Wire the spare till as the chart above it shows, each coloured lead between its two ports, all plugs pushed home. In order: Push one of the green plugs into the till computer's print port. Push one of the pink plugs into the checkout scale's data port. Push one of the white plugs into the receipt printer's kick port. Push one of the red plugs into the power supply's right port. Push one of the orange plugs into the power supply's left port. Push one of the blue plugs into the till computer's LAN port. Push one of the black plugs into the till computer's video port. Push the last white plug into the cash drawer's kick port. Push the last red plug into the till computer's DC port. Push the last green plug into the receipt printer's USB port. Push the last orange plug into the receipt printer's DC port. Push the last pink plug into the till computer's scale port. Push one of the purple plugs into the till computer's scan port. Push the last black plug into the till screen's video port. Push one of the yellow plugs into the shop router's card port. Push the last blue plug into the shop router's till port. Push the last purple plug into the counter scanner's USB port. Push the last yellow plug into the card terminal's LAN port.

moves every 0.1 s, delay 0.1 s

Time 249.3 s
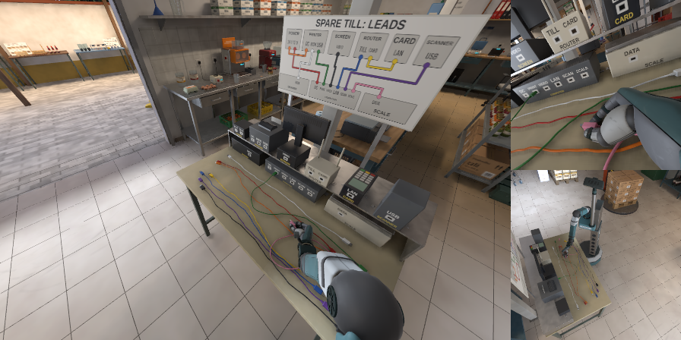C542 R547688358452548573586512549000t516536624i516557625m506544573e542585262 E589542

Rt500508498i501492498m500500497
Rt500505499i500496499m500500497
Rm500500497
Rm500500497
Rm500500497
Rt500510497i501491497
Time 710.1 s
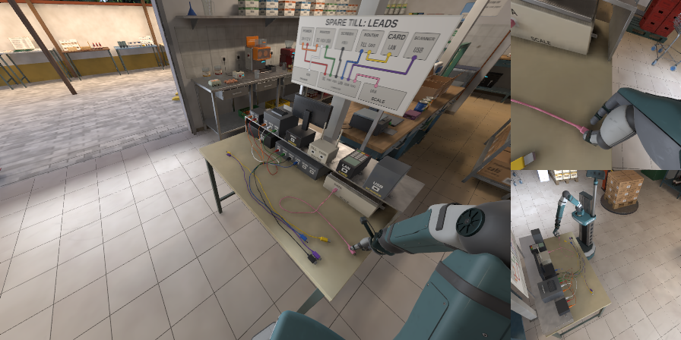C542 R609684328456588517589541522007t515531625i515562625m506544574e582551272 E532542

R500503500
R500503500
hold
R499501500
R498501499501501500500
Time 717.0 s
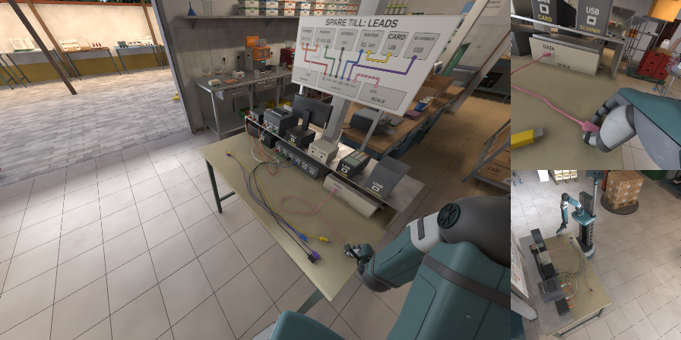C542 R603688326479588543590500544009t517529623i516564625m507544569e583556278 E532542

R499501499504503501500
R499501498507506502500
R499501498508507503500t500499500i500502500m500500502
R499501499508506504500
R499501500505504502500t499498500
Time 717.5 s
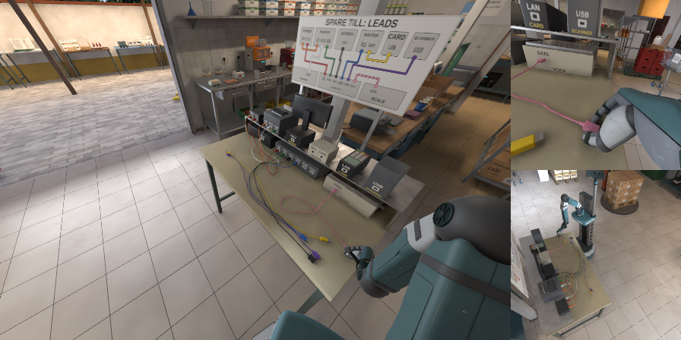C542 R602688326480583552593500537010t517529623i516565625m507544569e584558280 E532542

R499501500502502501500i499501500m500500502
Rt499498501i499501501
Rt499498501
Rt499502501i500498501m499500503
Rt499503500i500496500
Rt499504500i500495500
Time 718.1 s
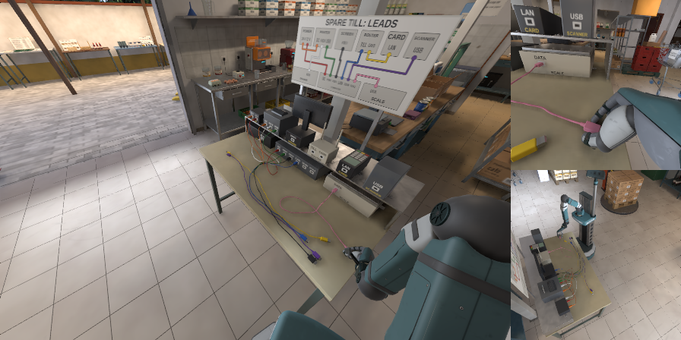C542 R602688326480581556594500534012t516527624i515565626m506543573e585559282 E532542

R500501500t499505500i500494500
Ri500495500
Rt499504500i501494500
Rt499502499i500496499
Rt500506498i501492497m500500498
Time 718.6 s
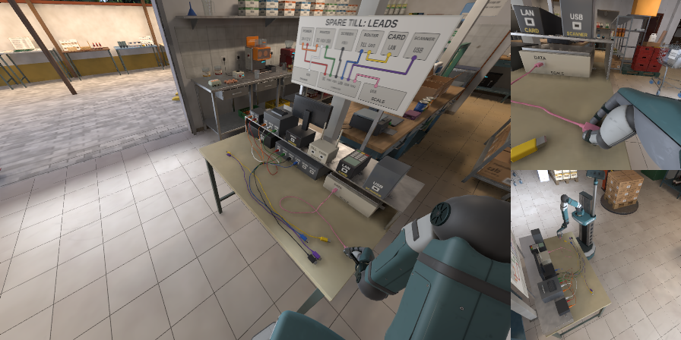C542 R602688326480581556594500534006t516531625i516560626m506544574e585559281 E532542

Rt500511496i502488495m500500497
Rt500512496
R500501500499499499500t500513496m500500497
R501500503494495497500t500512497m500500497
R502499506489491495500m500500497
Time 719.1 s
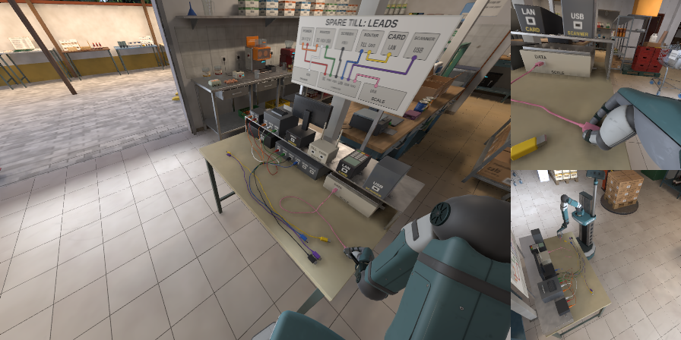C542 R602688326480582554594500535004t517532624i516558625m506544571e585559281 E532542

R503499507487488494500t499510497i501491497m500500497
R502500507487487493500t499509498i501492498m500500497
R502500507488487493500t499507498i501493498m500500497
R502500506489487493500t499509498i501492498m500500497
R501500506490486493500t499511497i501491497m500500497
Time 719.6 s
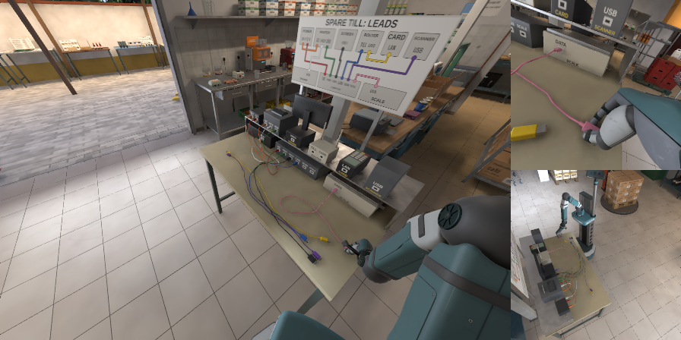C542 R603688329480593530583500555005t517531624i516559625m506544566e581554277 E532542

R501500506491485492500i501490497m500500497
R501501506492485492500t500513496i502489496m500501498
R501501505492485492500t500511497i502490497
R501501505492485492500t500512496i502489496
R500501505493485492500t500512497
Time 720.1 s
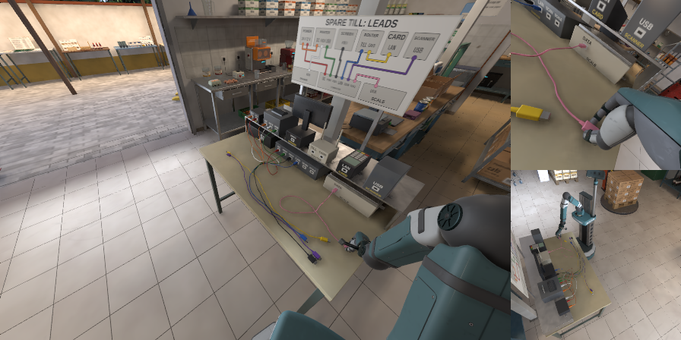C542 R604688331489599510566500576005t516532624i516558625m506545563e579553277 E532542

R500500505494485491500
R499500504495485491500t501510497i501491497
R499501505495485491500t501512497i501490497
R499501504495485490500t501508498i501493498
R499501504496484490500t501510497i501492497
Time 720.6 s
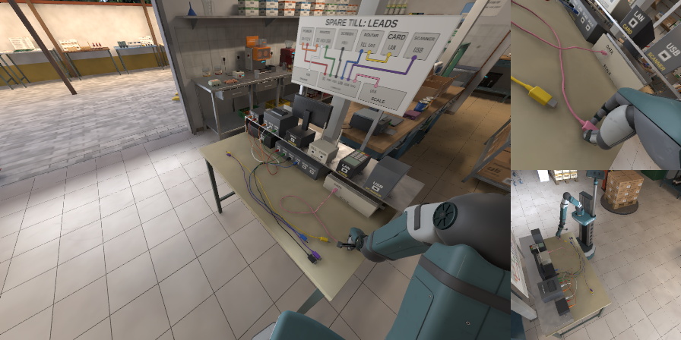C542 R604688333504600498542500591005t516532624i516558625m506545563e578553277 E532542

R499501504497485490500t501511497i501491497
R499502504497485490500t501513496i502489496
R499502503498485489500
R500502503498485489500t501512497
R500502503499486488500
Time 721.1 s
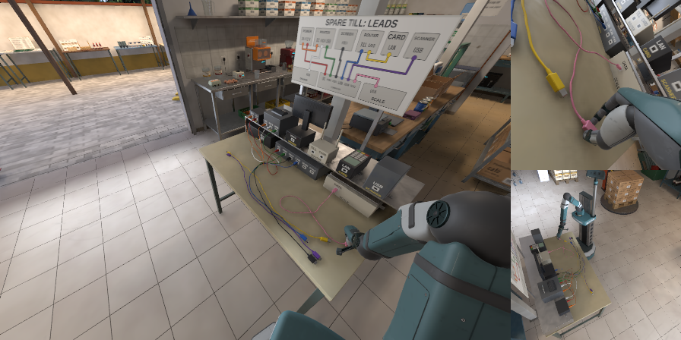C542 R604687334524597497515500599005t516532624i516558625m506545563e577553279 E532542

R499502503500486488500
R499502503500486488500
R499503503501486487500
R500503503502487487500
R500503503502488486500
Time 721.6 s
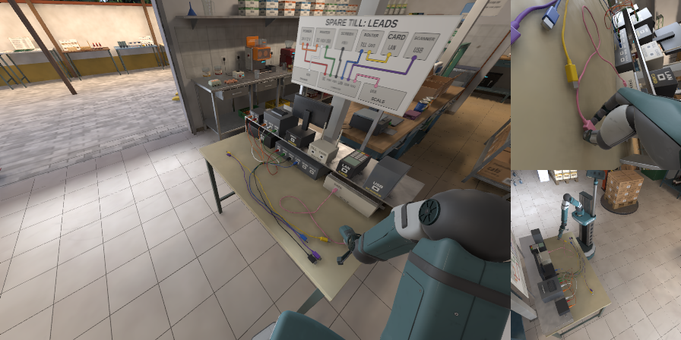C542 R605688336546589505489500599005t515531624i516558625m506545563e576555281 E532542

R500504503503488486500
R500504502504489486500
R500504502504490485500
R500504503505490485500t503513496i502490497
R500504503506491485500
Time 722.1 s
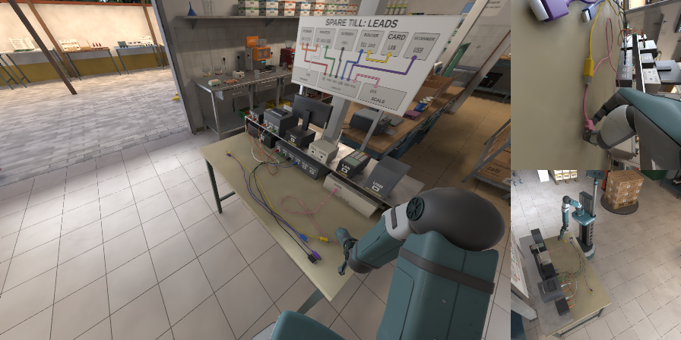C542 R606688338565573521469500595005t515531624i516558625m506545563e577559286 E532542

R500504503506492484500
R501504504506493485500
R501503503504496490500
hold
hold
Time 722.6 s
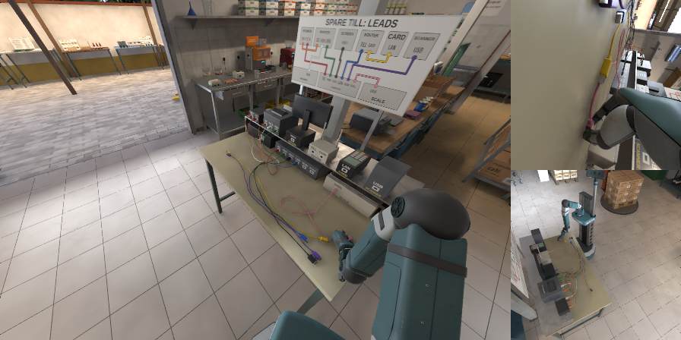C542 R606688340576554536457501590005t516532624i517559625m506545563e579568292 E532542

Rt502515495i501487495
Rt503523491i503479491
Rt503527489i504475489
Rt504527489
hold
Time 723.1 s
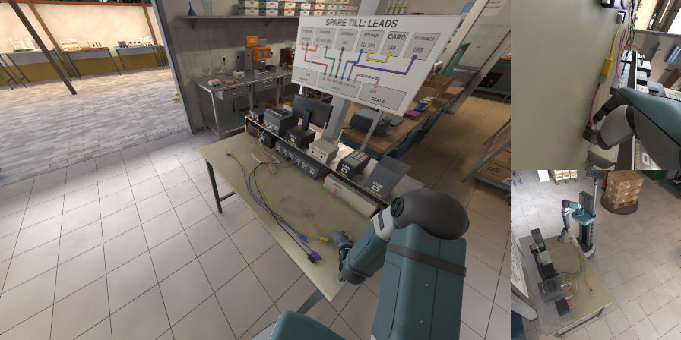C542 R606688340576554536457501590004t516533624i516558625m506545563e579568293 E532542

R500501500
Rm499497503
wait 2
Rm500497503
hold
Rm500498503
Rm500498503
hold
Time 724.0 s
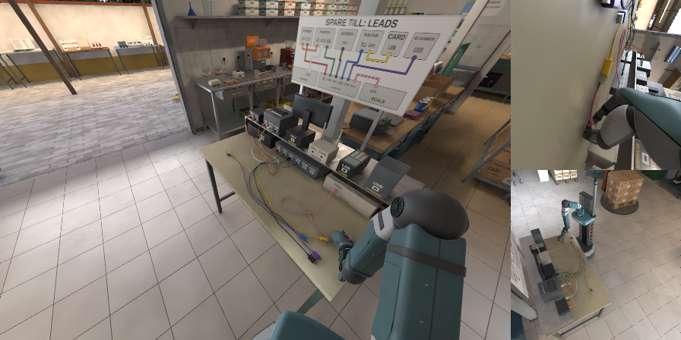C542 R606688340576554536457500590001t516533624i516558625m505539569e579568293 E532542

hold
hold
R500495500
R500487500
R500479500
R500474500
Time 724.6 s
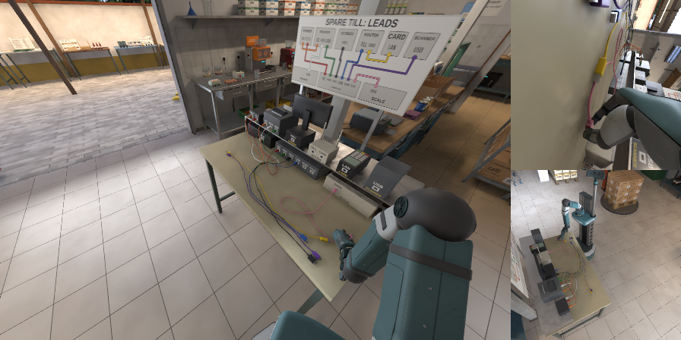C542 R606685340576554536457500590000t517533624i516559625m505538570e578566291 E532542

R496468506500499501500
R490463514500498502500
R483465523500496504500
R477469530500495505500
R474475536499494505500
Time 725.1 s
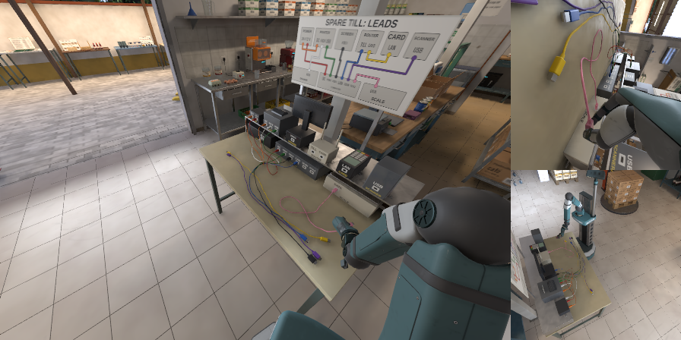C542 R601668347572557539454499589000t517533624i516559626m505538570e571552279 E532542

R472479538499494505500
R471481539499494505500
R470483539498494504500
R471487541498494504500
R471493543499495503500
